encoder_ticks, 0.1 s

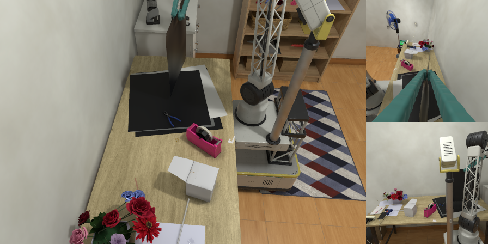R joints 47 2 99 43 107 55, 542 -119 489, 19 74 -64, 98 -19 7, 1. Torso joints 211. Camera 415 1228 1206, 5 -65 -76, -100 -7 0
2583,2065,3171,2535,3264,2670,1,211

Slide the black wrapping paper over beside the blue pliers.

2583,2065,3171,2535,3265,2671,0,211
